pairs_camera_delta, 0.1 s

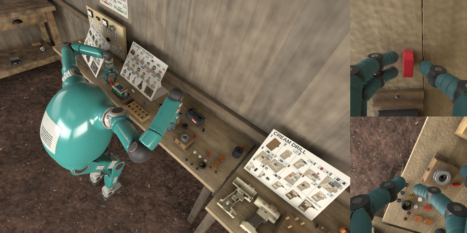R -23 64 1101, -12 68 73, 30 -67 68, 39, tips 0 -13 146, 12 74 147, -12 13 146. L -509 -282 1613, -12 68 73, 77 -40 49, 27, tips 0 23 145, 12 -21 146, -12 -21 147. Base. Camera 1075, 11 -68 -73

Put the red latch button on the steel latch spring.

R: position x=+0 y=+0 z=+0 grip=+1 thumb thumb_x=+0 thumb_y=+0 thumb_z=+0 index index_x=+0 index_y=-1 index_z=+0 middle middle_x=+0 middle_y=+0 middle_z=+0 | L: position x=+0 y=+0 z=+0 grip=+1 thumb thumb_x=+0 thumb_y=+0 thumb_z=+0 index index_x=+0 index_y=+0 index_z=+0 middle middle_x=+0 middle_y=+0 middle_z=+0 | base forward=+0 left=+0 turn_left=+0.0
